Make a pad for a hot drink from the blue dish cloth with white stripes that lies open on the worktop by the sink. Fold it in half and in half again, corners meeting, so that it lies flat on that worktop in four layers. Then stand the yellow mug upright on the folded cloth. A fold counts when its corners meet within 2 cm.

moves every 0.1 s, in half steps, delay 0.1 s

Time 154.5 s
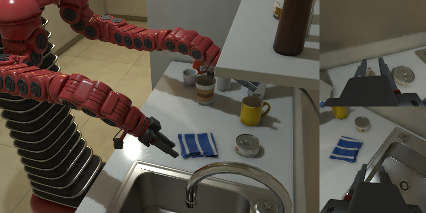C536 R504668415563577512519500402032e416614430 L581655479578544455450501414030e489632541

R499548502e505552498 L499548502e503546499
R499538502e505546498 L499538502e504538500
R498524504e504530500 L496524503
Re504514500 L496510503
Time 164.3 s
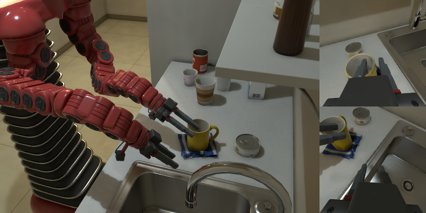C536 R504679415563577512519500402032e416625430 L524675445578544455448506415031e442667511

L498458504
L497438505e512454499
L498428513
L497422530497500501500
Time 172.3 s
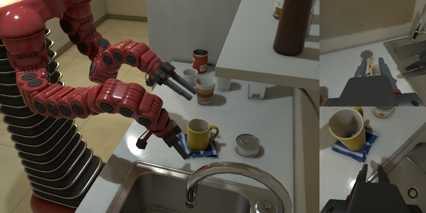C536 R512683428541589519542501409029e439632436 L523648462577543454448501414031e439651514

R492480471499464497500
R493482479499472497500
R494486490499480497500
hold
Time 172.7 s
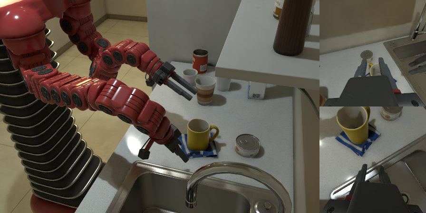C536 R511680422538588528559500419029e443622431 L523648461577544454448501414031e439651514

R493500505
hold
L497496501
R496498505
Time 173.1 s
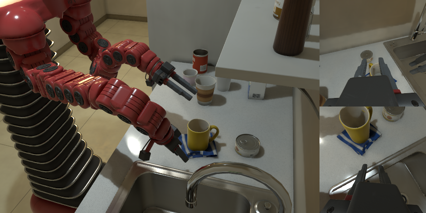C536 R510680422537588529561500421029e444620432 L523648461577544454448501414031e439651514

L499498502
R496498505500500500500
L498498504
hold
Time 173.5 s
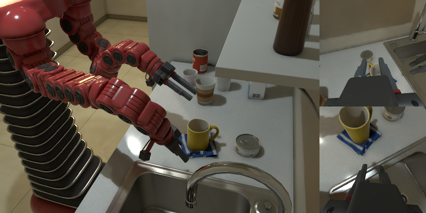C536 R510680422537588529561500421029e445620432 L523648461577544454448501414031e439651514

hold
hold
hold
hold
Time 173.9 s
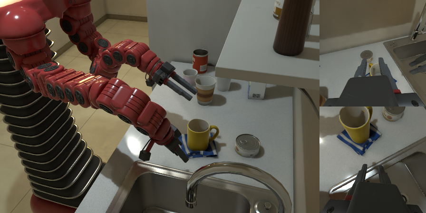C536 R510680422537588529561500421029e445620432 L523648461577544454448501414031e439651514

hold
hold
hold
hold
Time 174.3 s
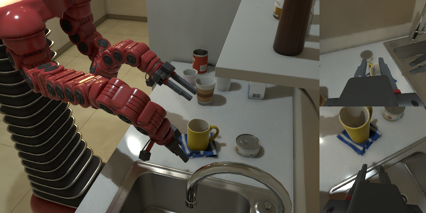C536 R510680422537588529561500421029e445620432 L523648461577544454448501414031e439651514

done
